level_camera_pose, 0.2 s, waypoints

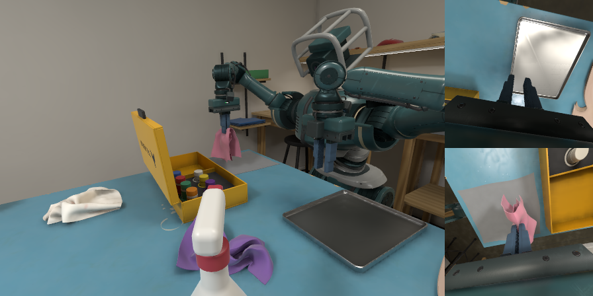R 1 190 872, -1 100 0, -88 0 -47, 3. L 234 216 526, 0 100 0, 42 0 -91, 20. Base. Camera 338, -2 29 96, 100 6 0
R500548468499600500412500453003 L558554381500600500542500409020 B500500500

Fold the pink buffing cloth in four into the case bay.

R495548467498600500412498453000
